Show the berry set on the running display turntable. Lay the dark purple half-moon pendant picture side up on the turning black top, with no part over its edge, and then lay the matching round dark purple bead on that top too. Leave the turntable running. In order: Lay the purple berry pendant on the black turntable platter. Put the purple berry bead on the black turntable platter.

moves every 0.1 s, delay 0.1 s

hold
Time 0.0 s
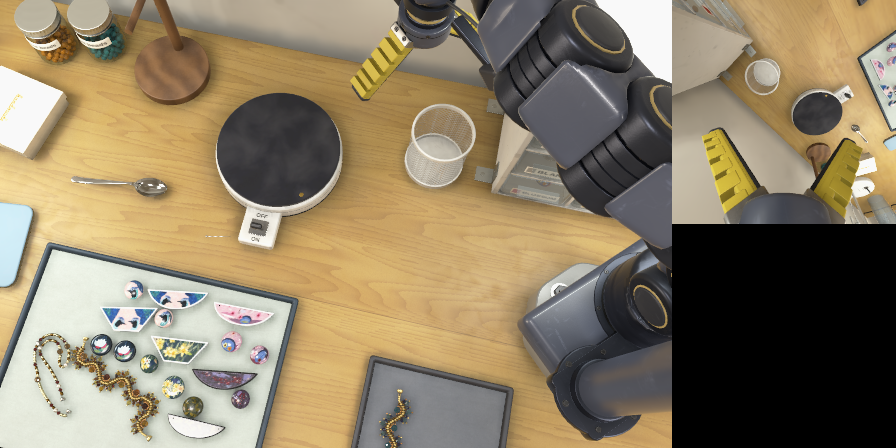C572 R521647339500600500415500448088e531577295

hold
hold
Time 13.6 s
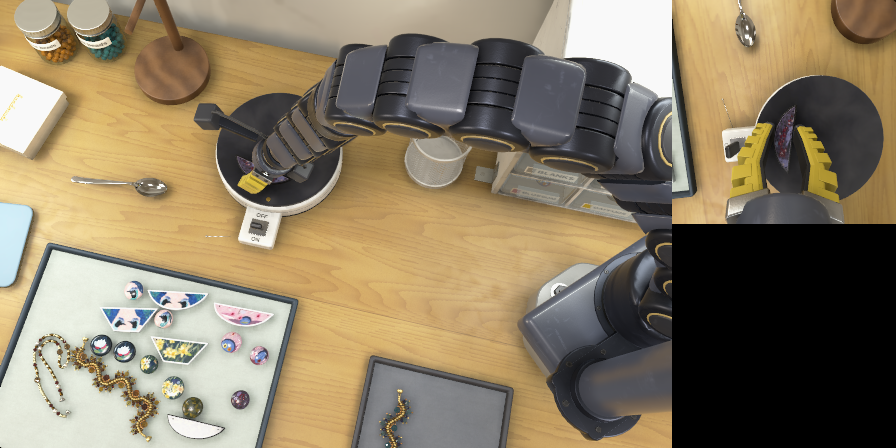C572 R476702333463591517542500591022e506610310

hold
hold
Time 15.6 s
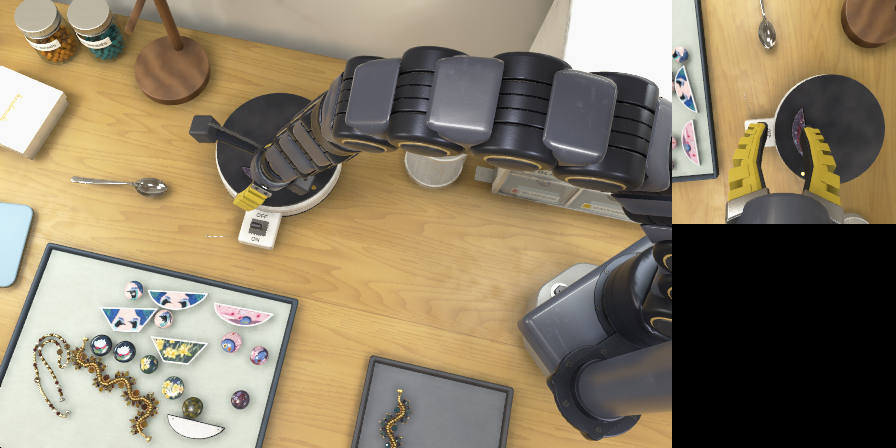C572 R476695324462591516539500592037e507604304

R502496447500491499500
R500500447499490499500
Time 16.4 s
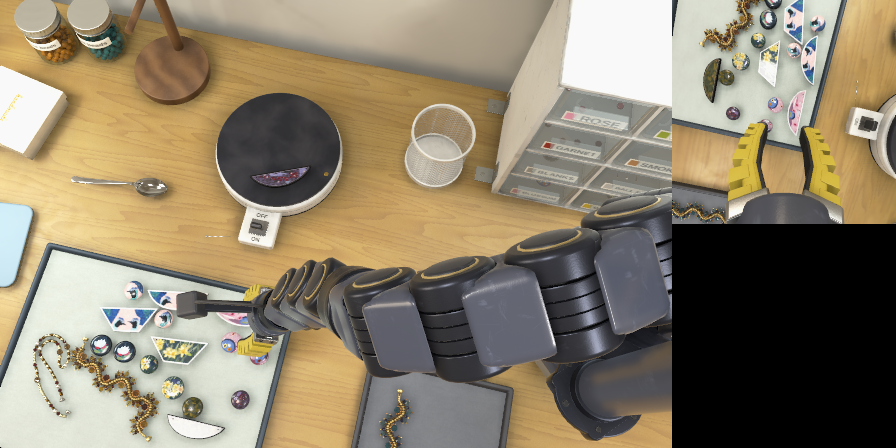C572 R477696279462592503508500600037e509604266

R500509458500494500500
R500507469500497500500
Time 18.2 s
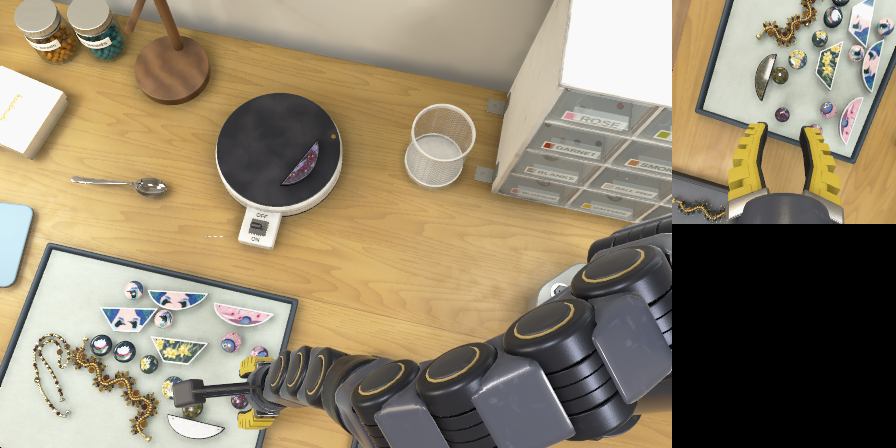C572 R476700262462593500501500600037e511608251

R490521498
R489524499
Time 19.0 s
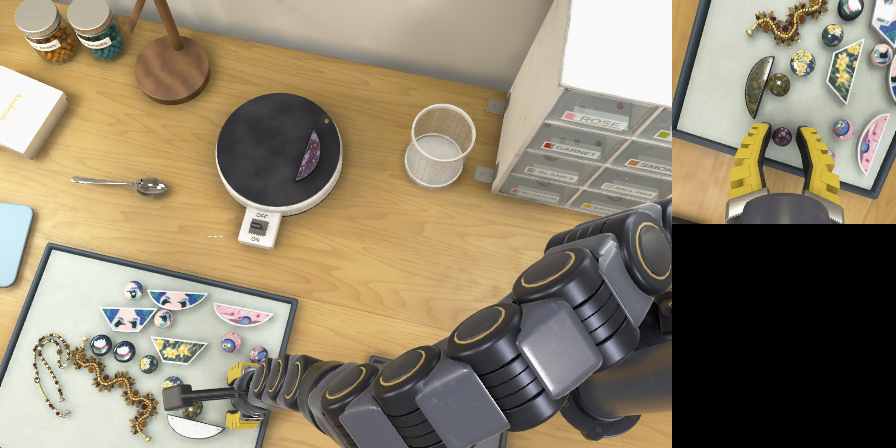C572 R471712261462593500501500600030e506619252

hold
hold
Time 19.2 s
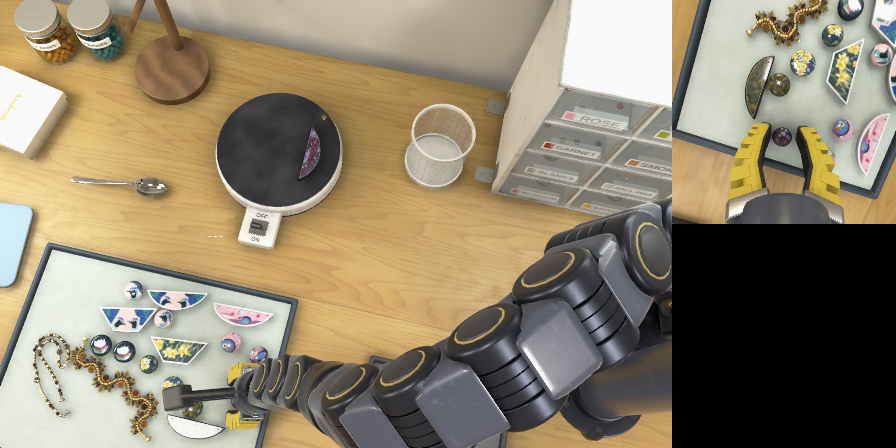C572 R471712262462593500501500600028e506619252

hold
R501501499500500500494
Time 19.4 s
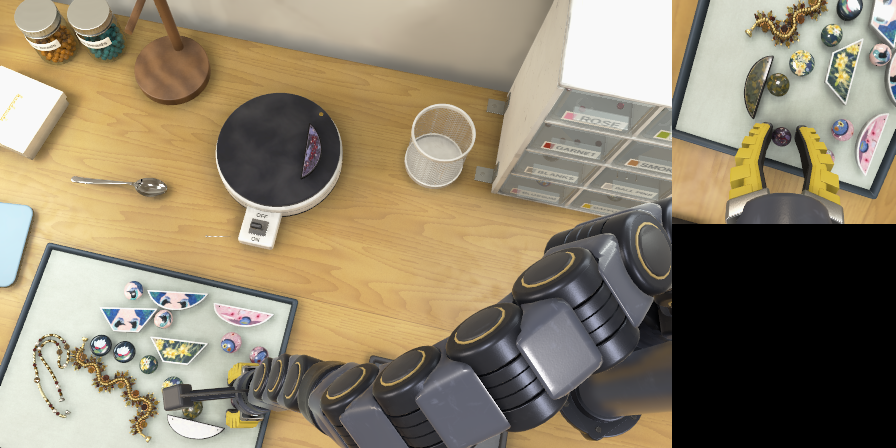C572 R471712262462593500501500600028e506619252

hold
hold
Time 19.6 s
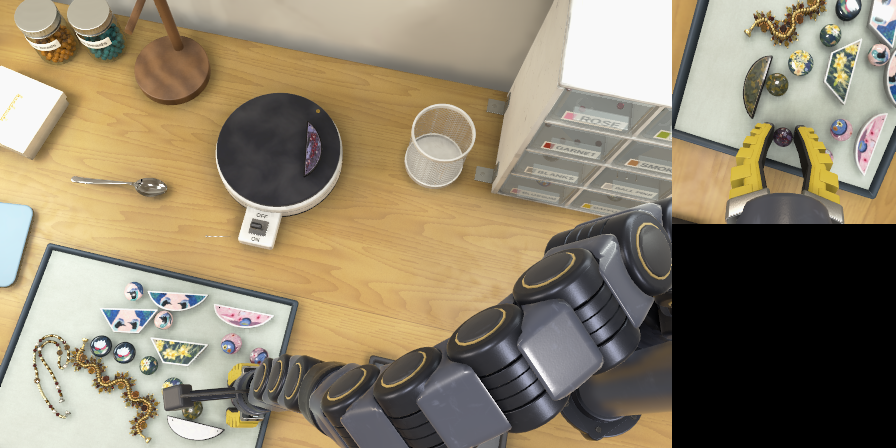C572 R471712261462592500501500600024e506619252

hold
R500501500500500500495
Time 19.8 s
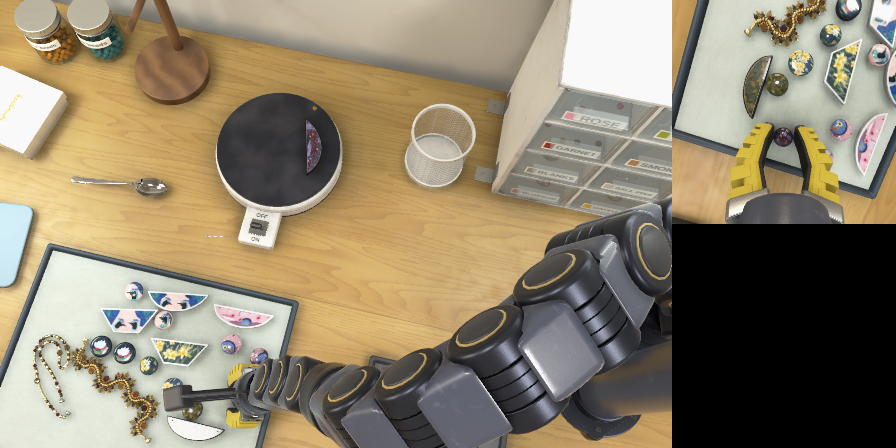C572 R471712261462592500501500600024e506619252

hold
hold
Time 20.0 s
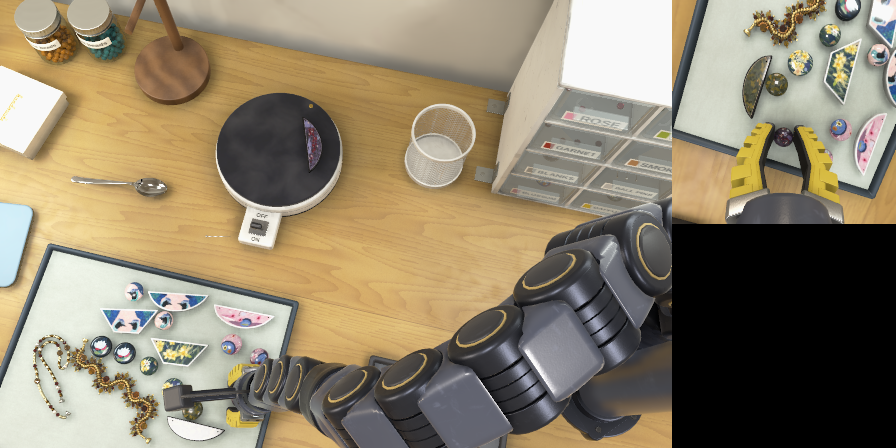C572 R471712261462592500501500600022e506619252

hold
R500501499500500500496
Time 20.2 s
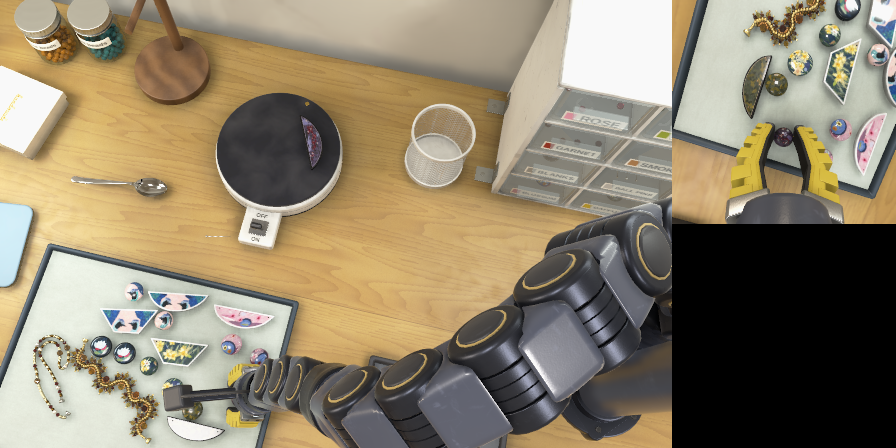C572 R471712261462592500501500600022e506619252

hold
hold
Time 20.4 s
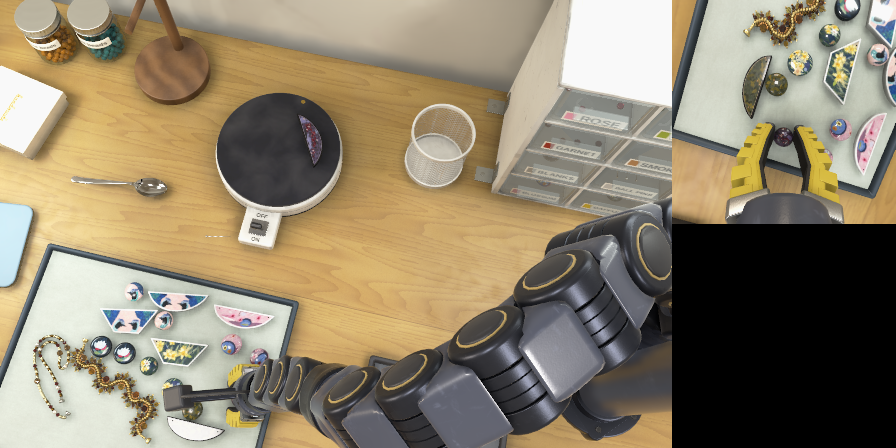C572 R471712261462592501501500600022e506619251

R500500500
R500498500
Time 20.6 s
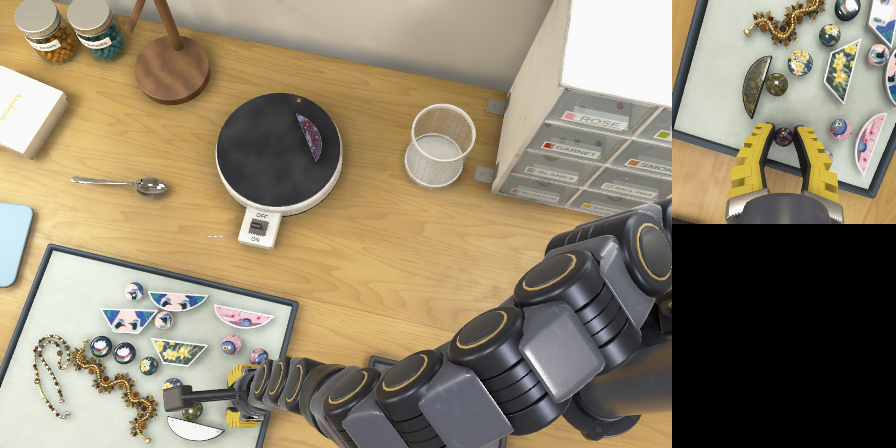C572 R471712261462592501501500600022e506619251

R500491502
R501483505
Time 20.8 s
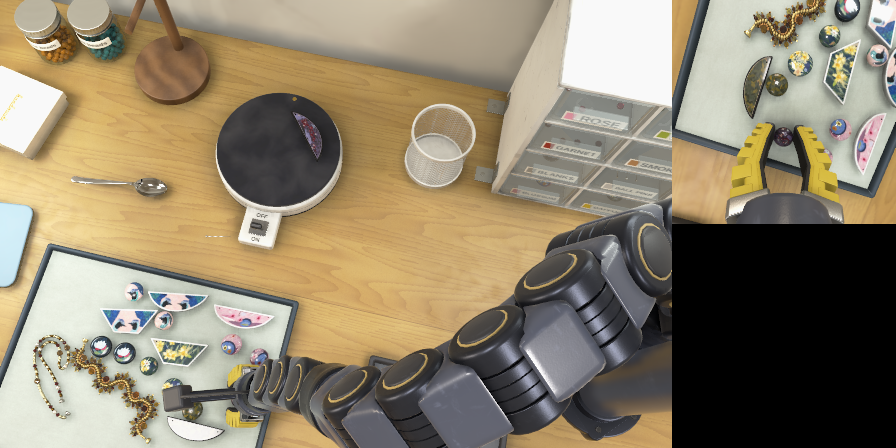C572 R471711261462592500501500600022e506619252

R502475515500501500500
R503470527500503500500
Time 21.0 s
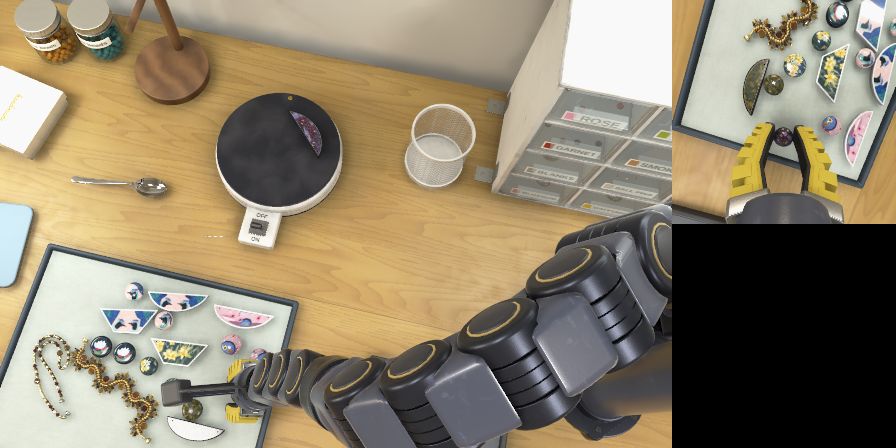C572 R472707263462592501501500600022e506615253

R505474539500505500500
R506479547500507500500
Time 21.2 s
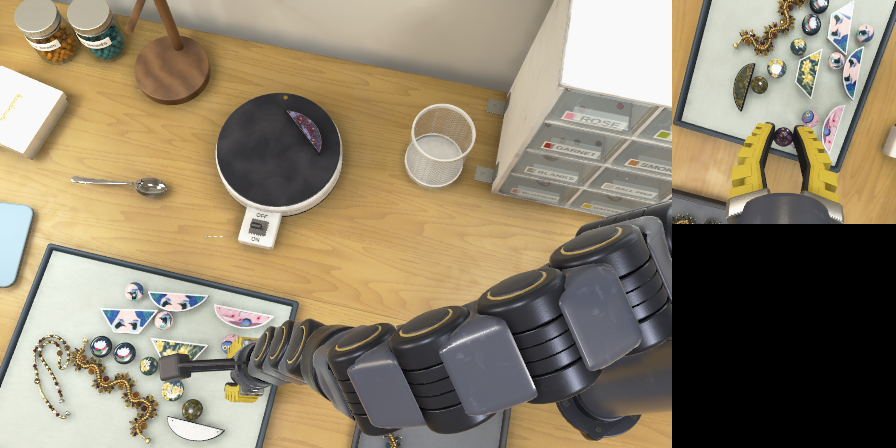C572 R472700270462592502504500600022e507609258

R506485552500508499500
R506489554500508500500
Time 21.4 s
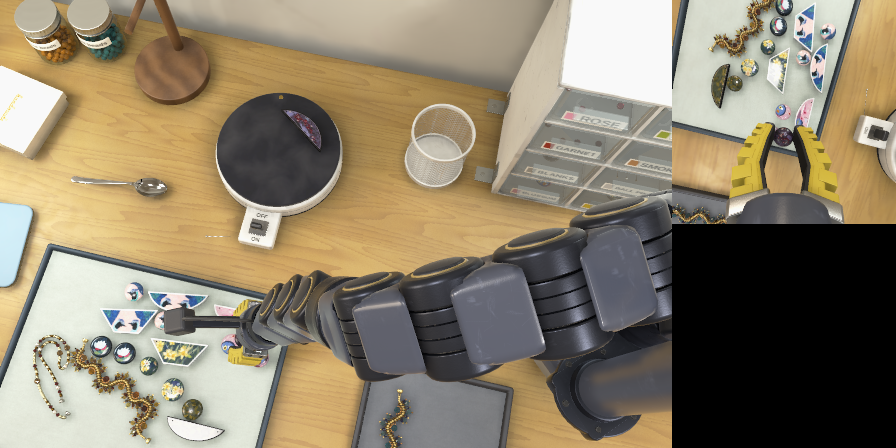C572 R474695284463593504511500599022e507602270

R506491554500509500500
R506493554500510500500
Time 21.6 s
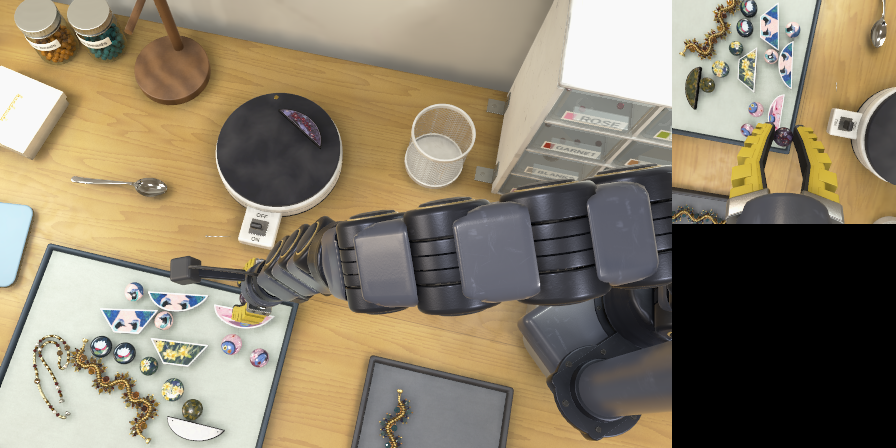C572 R476694293462592506516500599022e507601275

R506496555500510500500
R507498555500510500500
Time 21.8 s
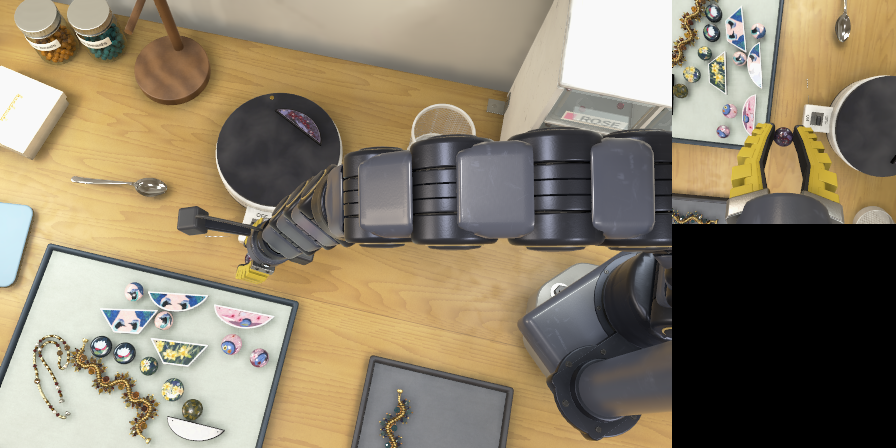C572 R477692307463593509525500597022e508599291

R507500555500509500500
R507501555501509500500
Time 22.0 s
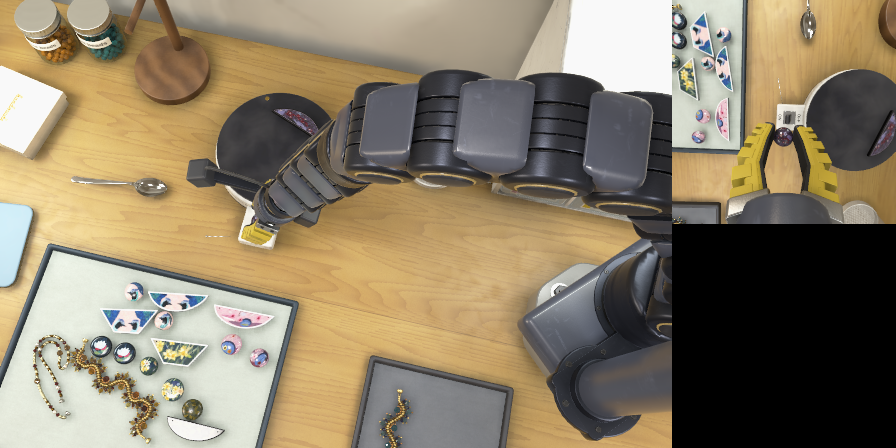C572 R479692316464593511530501595022e509599296

R506504554501508500500
R505509550500506500500
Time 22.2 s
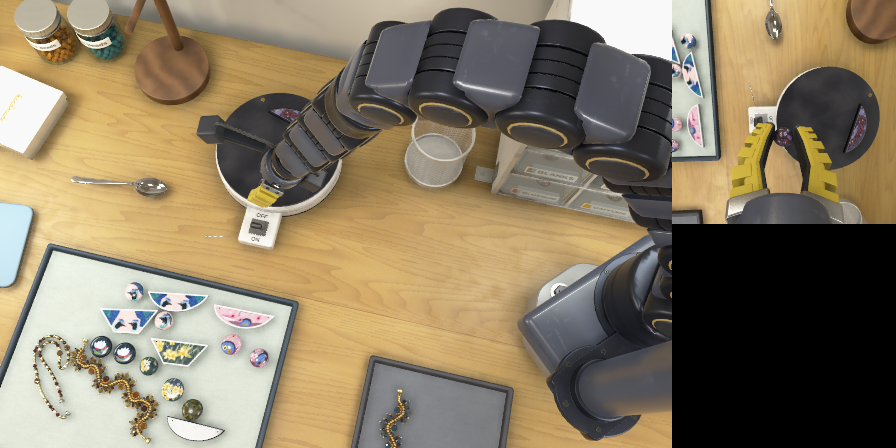C572 R481693328465593514536500593022e511599307

R505517539500504500500
R503522527501502500500
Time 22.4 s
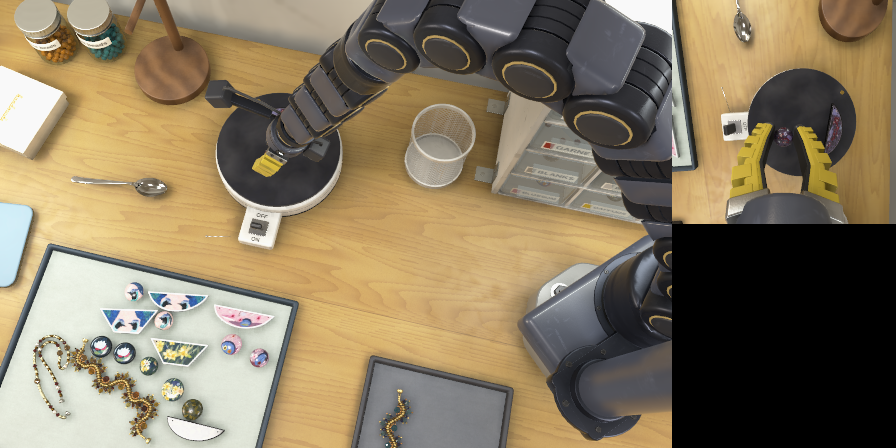C572 R482695338466593514540501592022e513601319

R501518514
R500512505
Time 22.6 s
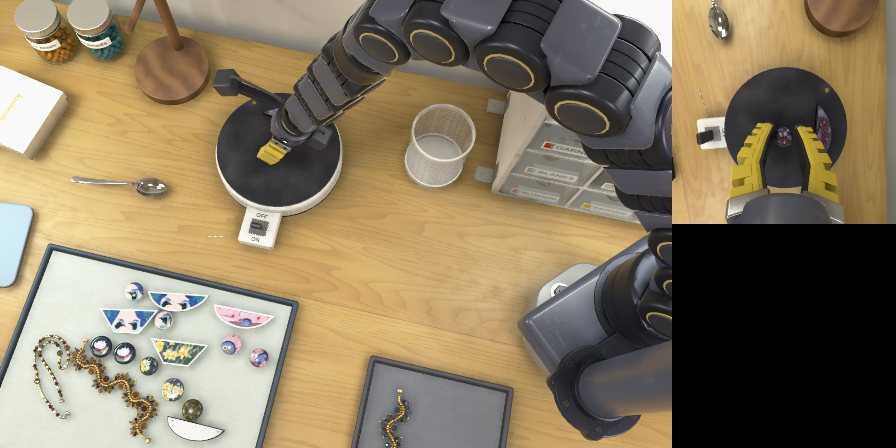C572 R482700343466593515541500591022e513606324

R500506500
hold
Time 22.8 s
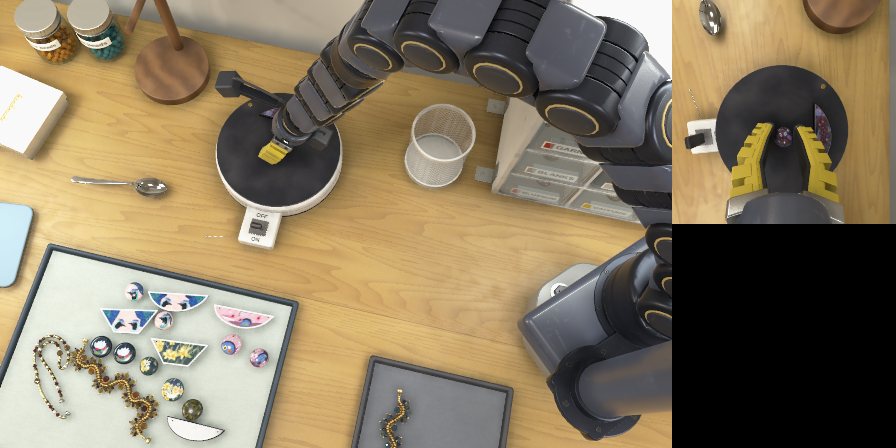C572 R483703343466593515541500591022e511609324

R500500500
hold
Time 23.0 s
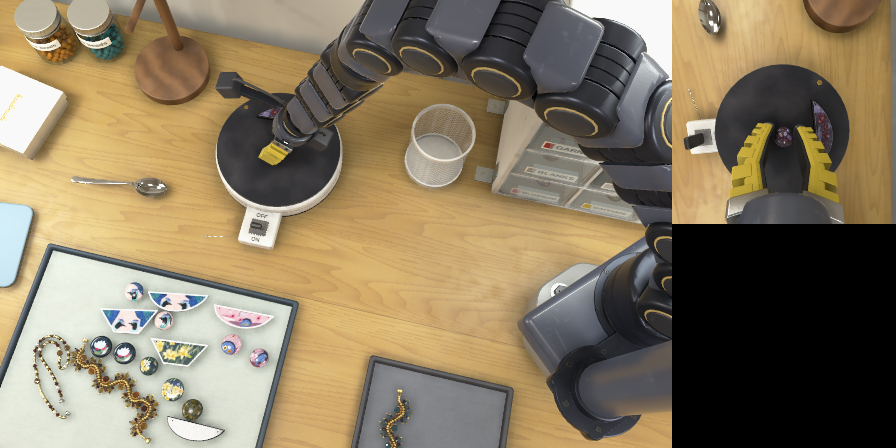C572 R483702343465593515541500591022e511609323

hold
hold
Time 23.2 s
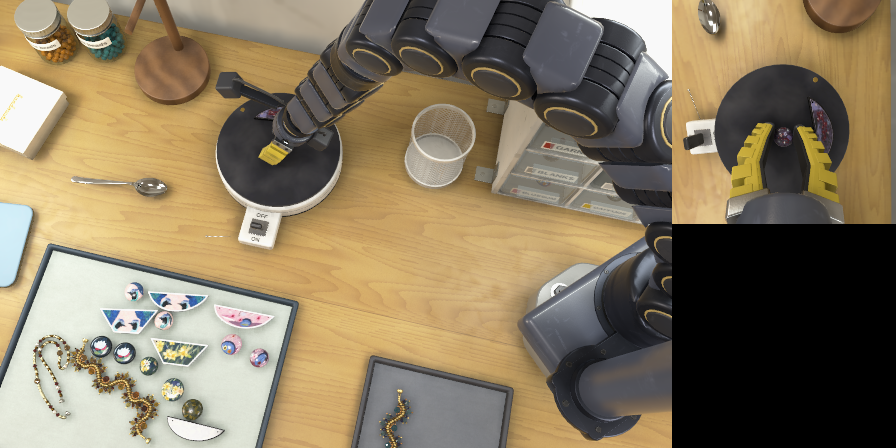C572 R483703343465593515541500591022e511609323

hold
hold
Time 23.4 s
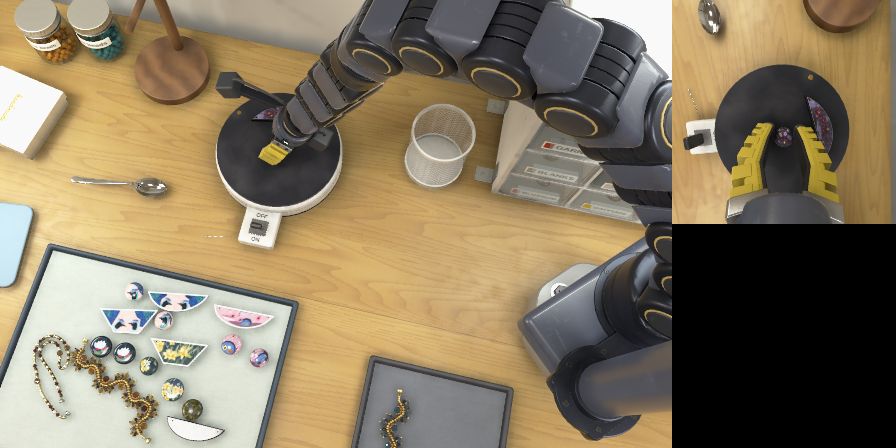C572 R483703343465593515541500591022e511609323

hold
R500501500
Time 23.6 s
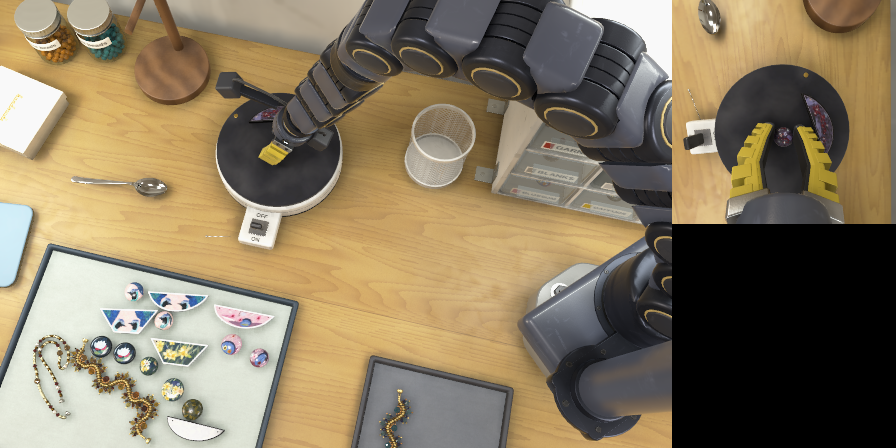C572 R483703343465593515541500591022e511609323

R500501500500500500508
R500501500
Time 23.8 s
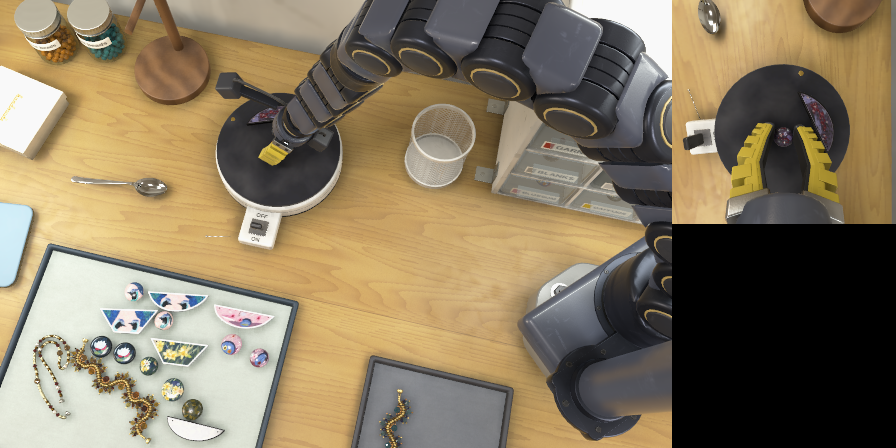C572 R483703343465593515541500591022e511609323

hold
hold
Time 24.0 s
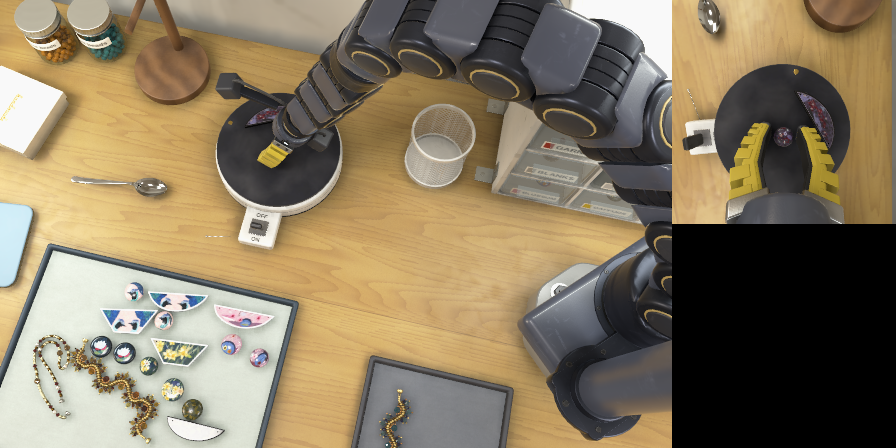C572 R483703343465593515541500591030e511609323

R500499500
R500493499
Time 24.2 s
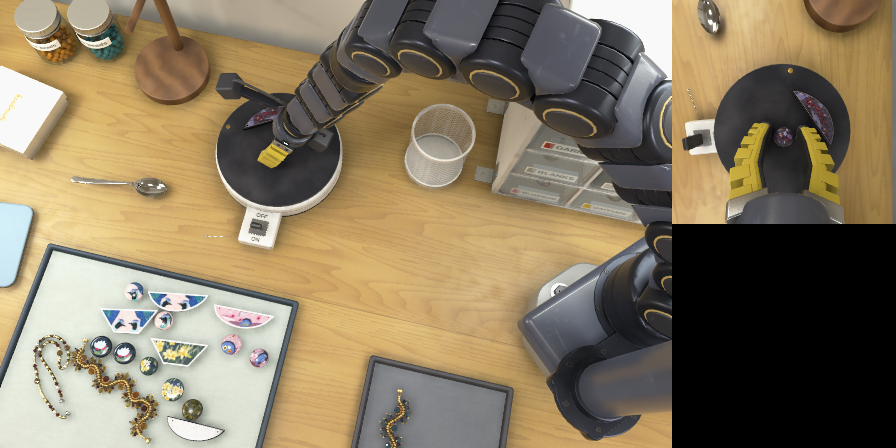C572 R483703343465593515541500591030e511609323

R499485497500500500540
R498476490500500500540
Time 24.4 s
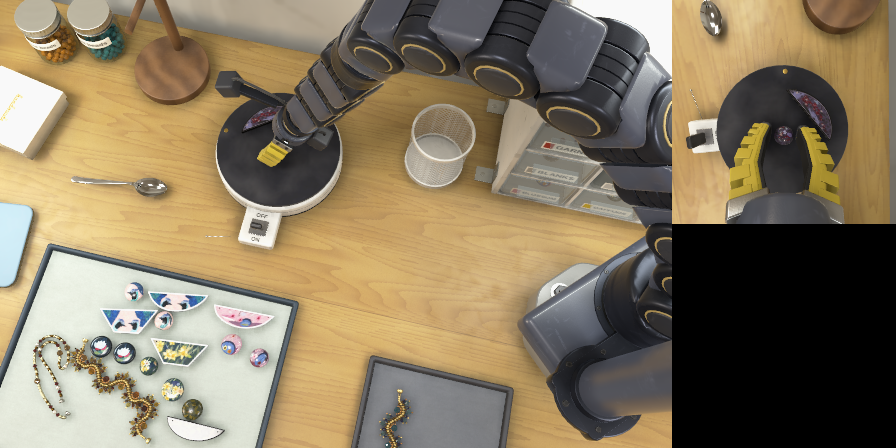C572 R483701343465593516541500591030e511608323

R497470482500500500540
R495470473500500500534
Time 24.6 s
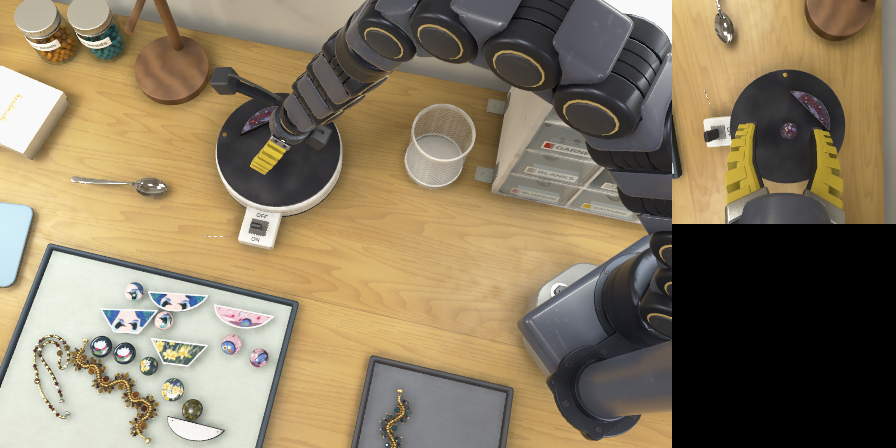C572 R482695340466593516541500591066e513603323

R492475465499500500500
R492481462
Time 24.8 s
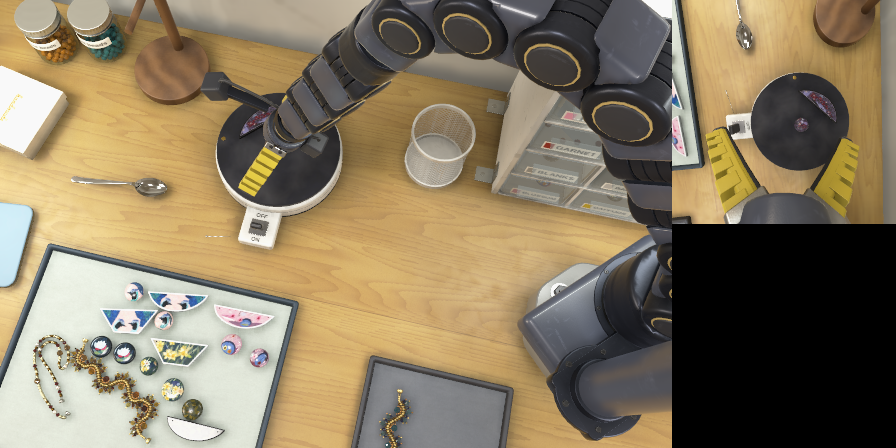C572 R481689334465592516541500591088e516597320

R493487463
R495492471
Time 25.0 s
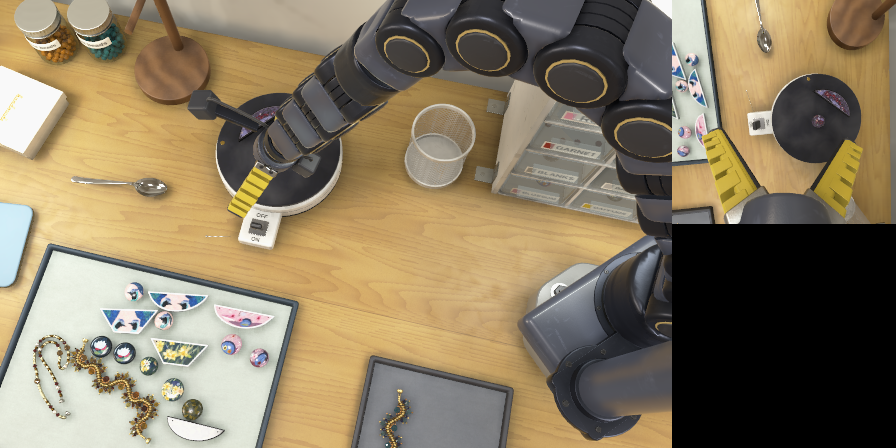C572 R479685326465592516541500591088e516593314

R496495480
R498498490
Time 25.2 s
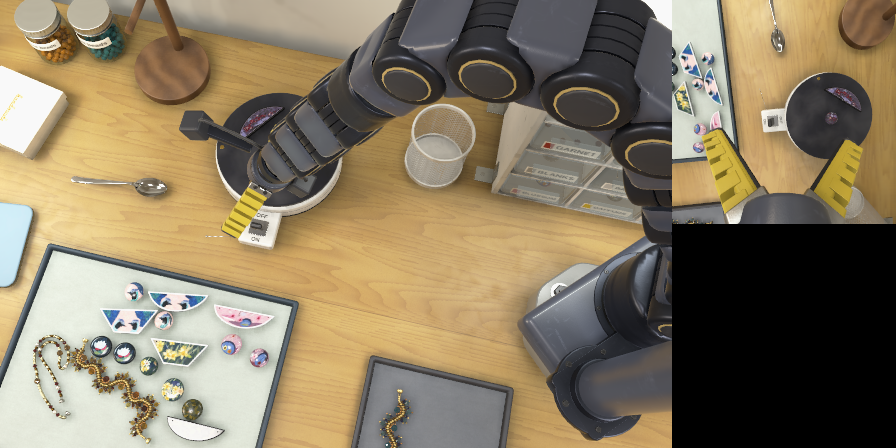C572 R477683320465593516541500591088e514591308

hold
hold
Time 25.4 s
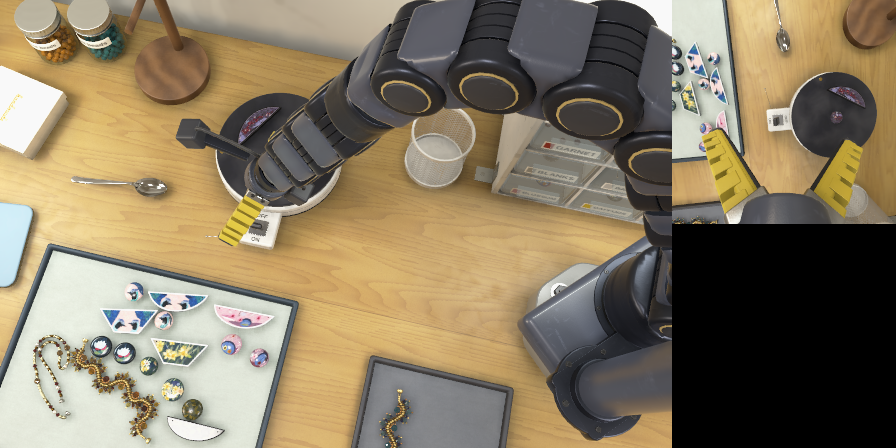C572 R477683319466593516541500591088e514591305

hold
hold
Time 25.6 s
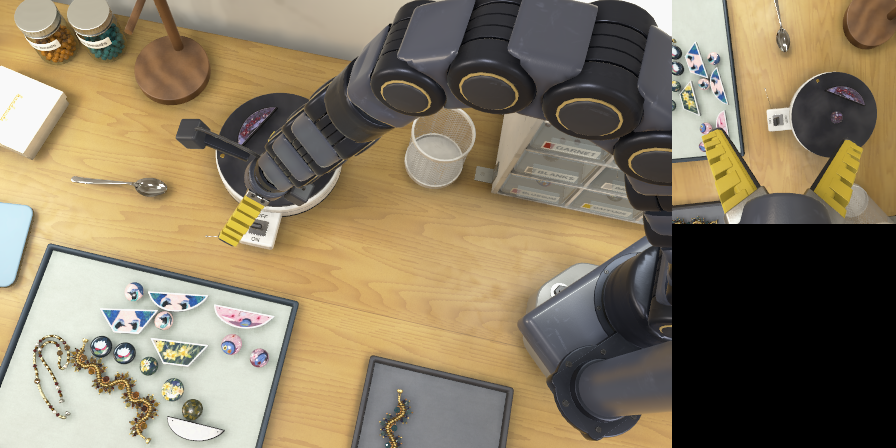C572 R477683319466593515541500591088e514591305

hold
hold
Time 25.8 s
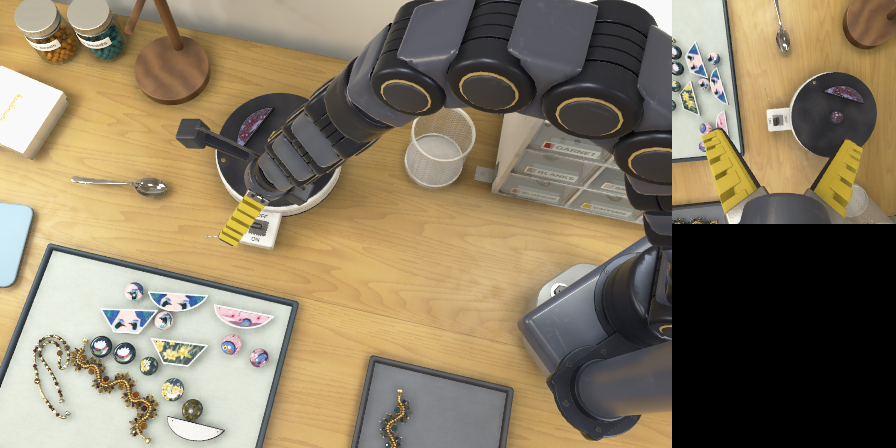C572 R477683319466593515541500591088e514591305

hold
hold
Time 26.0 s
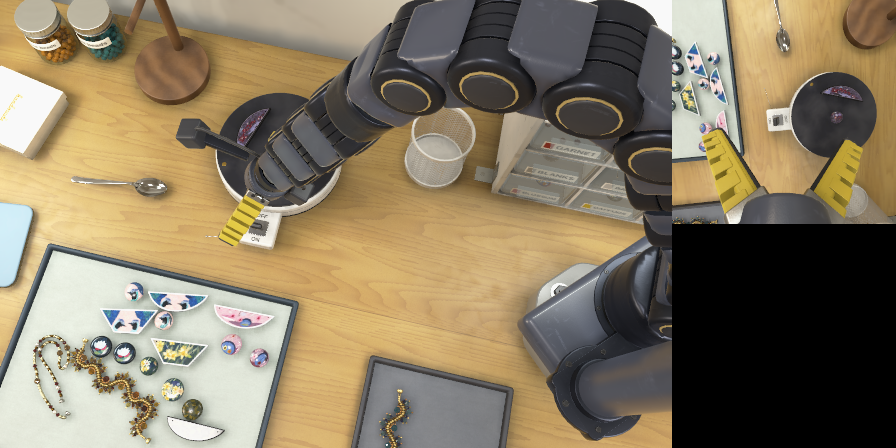C572 R477683319466593515541500591088e514591306

hold
hold
